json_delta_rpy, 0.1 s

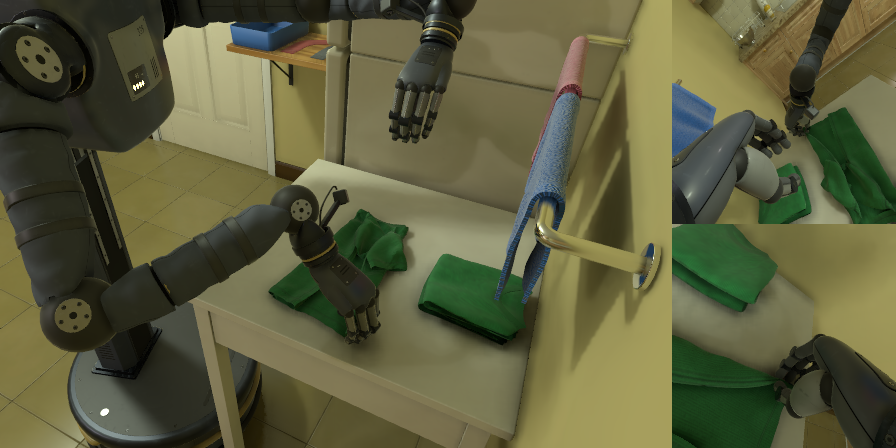R 547 -255 821, 0 1 -100, 90 -43 -1, 5, tips 17 43 120, 21 60 123, 4 65 124, -12 64 122, -27 66 109. L 597 -44 1076, -4 -8 -100, 31 95 -9, 35, tips 15 -22 124, 21 -72 126, 4 -72 125, -12 -73 122, -27 -75 110. Base. Camera 571 -769 1422, -9 79 -61, 99 14 4

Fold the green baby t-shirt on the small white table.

{"right": {"grip": 0.00, "thumb": {"thumb_x": 0.0, "thumb_y": 2.1, "thumb_z": -0.1}, "index": {"index_x": 0.0, "index_y": -2.6, "index_z": 0.0}, "middle": {"middle_x": 0.0, "middle_y": -1.1, "middle_z": 0.1}, "ring": {"ring_x": 0.0, "ring_y": -2.3, "ring_z": 0.0}, "little": {"little_x": 0.0, "little_y": -2.4, "little_z": 0.0}}}
